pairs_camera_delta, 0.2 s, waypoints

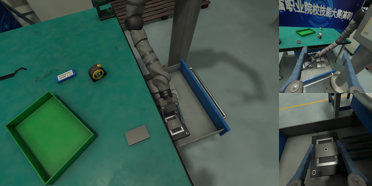R 190 167 819, 30 94 16, -94 32 -10, 79. L 440 -285 427, -92 12 37, 10 -86 51, 124. Camera 1351, -8 -51 -85

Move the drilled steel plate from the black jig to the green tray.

R: position x=-8 y=-51 z=-85 rotation rx=-0.4 ry=+1.0 rz=+6.8 grip=-10 | L: position x=+0 y=+0 z=+0
